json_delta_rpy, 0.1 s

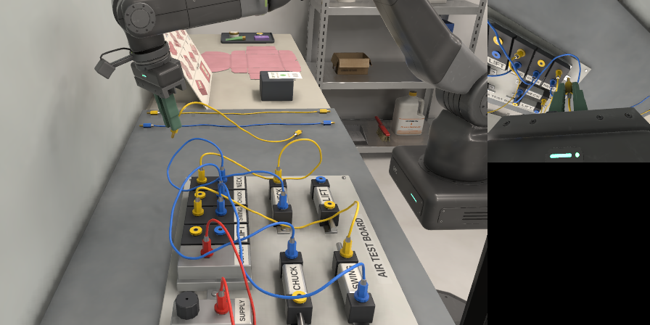R 690 84 187, -19 -9 -98, 59 -80 -4, 12. Base. Camera 571 898 524, -2 -88 -47, -100 2 0

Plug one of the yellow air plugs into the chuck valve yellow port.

{"arm": {"position": {"x": -9.4, "y": 16.8, "z": -13.6}, "rotation": {"roll": -3.5, "pitch": 3.2, "yaw": 0.4}, "grip": 0.00}}
